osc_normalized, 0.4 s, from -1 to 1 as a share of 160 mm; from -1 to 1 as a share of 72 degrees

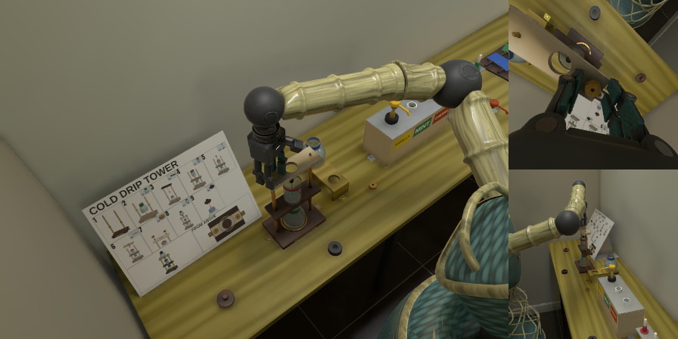R 593 179 1070, 0 0 -100, -57 82 0, 43. Camera -29 366 1885, 62 -14 -77, -35 -93 -10

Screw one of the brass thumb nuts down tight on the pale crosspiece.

[-0.003, 0.004, 0.003, 0.003, 0.003, 0.124, 0.23]
